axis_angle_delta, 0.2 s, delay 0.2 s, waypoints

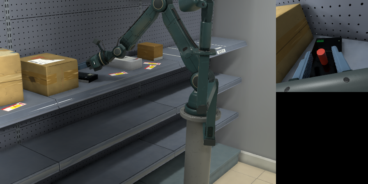R 587 -137 340, 93 -1 -37, -2 -100 0, 44. Camera 69 1628 795, 12 -95 -30, -99 -13 1

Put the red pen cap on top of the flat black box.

position: -4.0 0.5 2.9; rotation: -0.49 0.78 0.40 0.2
